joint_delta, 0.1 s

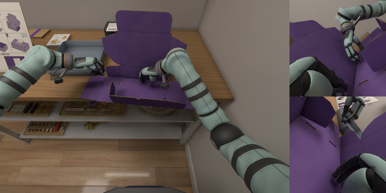R joints 57 14 -18 87 72 -95 7, 595 -9 858, 13 6 -99, 49 86 11, 31, tips 13 18 105, 18 61 105, 4 61 106. L joints 58 58 -36 78 142 -64 -46, 608 192 906, 16 -46 -88, -28 83 -48, 0, tips 11 -34 104, 18 -40 105, 3 -41 105. Torso joints 176. Base. Head 0 40. Camera 185 1 1285, 61 0 -79, 0 -100 0

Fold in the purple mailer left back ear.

R491497501496493515486501t504499501i500500500m500500500 L566500460452436515569500t500497499i500498500m500500500 B500500500
